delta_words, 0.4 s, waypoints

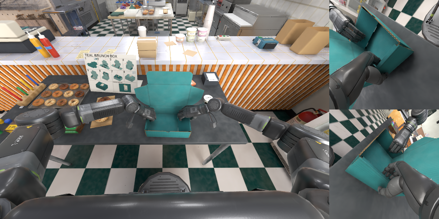R 139 600 398, -9 97 22, -99 -10 4, 43, tips 15 23 124, 21 81 125, 4 80 125, -13 79 122, -28 90 109. L -109 617 405, -17 93 32, -98 -20 6, 3, tips 15 -39 123, 18 -57 123, 5 -57 123, -12 -56 121, -27 -59 109. Base. Head -1 51. Camera 655, 0 78 62, 100 0 0

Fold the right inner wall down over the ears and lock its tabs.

R right 2 down 4 tipaway 1 tipright 5 close 19t501508499i500494500m500499500r500498500l500500500 L left 1 down 4 tipaway 0 close 3t504466482i502517493m500506497r500503499l500500500 B500500500 E501500
